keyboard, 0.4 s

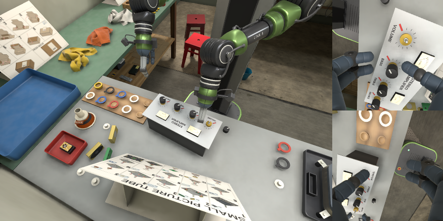R -91 477 556, 0 100 0, 13 0 99, 60, tips 0 -39 138, 12 38 139, -12 37 139. L 121 545 385, 4 99 12, -31 13 -94, 43, tips 0 30 129, 12 -29 131, -12 -29 130. Base. Camera 703, -3 81 58, 100 4 0

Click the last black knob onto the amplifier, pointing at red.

R> d1 L> d84 f18 s2 k3 q5 j1 z2 thumb 0 -1 1
